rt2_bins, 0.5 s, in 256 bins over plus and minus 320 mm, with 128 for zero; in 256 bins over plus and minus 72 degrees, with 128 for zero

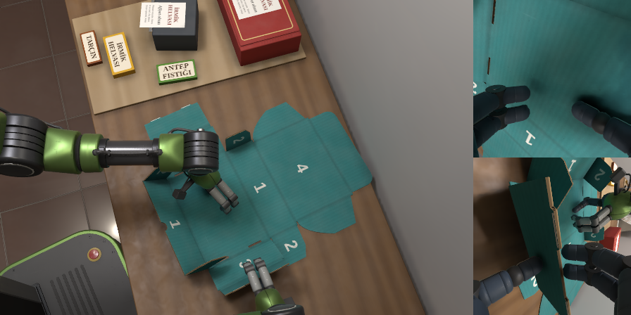R 541 -255 96, 10 78 -62, 8 61 78, 19, tips 0 -18 130, 12 18 131, -12 18 130. L 558 -59 14, 14 -46 -88, -24 84 -48, 42, tips 0 28 127, 12 -30 131, -12 -30 131. Base. Camera 433 -381 1208, 16 31 -94, 89 -46 0

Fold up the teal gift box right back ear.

0 128 110 140 117 129 128 215 128 128 128 128 128 128 128 128 128 128 128 128 128 128 128 129 128 128 128 128 128 128 128 128 128 128 128 128
